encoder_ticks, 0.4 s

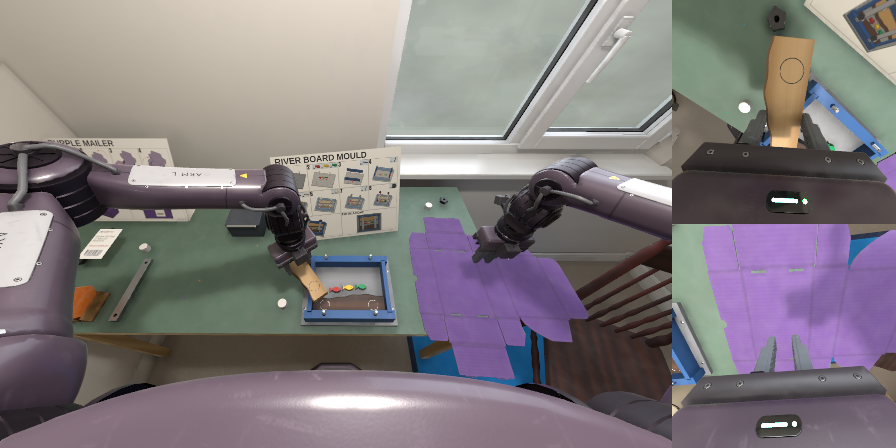R joints 109 71 -126 100 -71 3 -63, 438 -409 133, 0 0 -100, -1 -100 0, 22. L joints 93 31 -110 107 -72 -3 20, 424 105 119, 0 0 -100, 58 -81 0, 50. Torso joints 743. Base. Head 0 52. Camera 131 -2 687, 61 0 -79, 0 -100 0
3290,2861,613,3182,1241,2079,1336,22,3110,2400,802,3263,1226,2019,2280,50,743,0,0,2048,2048,2641

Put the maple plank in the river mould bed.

3285,2860,613,3181,1245,2077,1336,22,3108,2204,800,3141,1243,2062,2766,37,746,0,0,2048,2049,2641
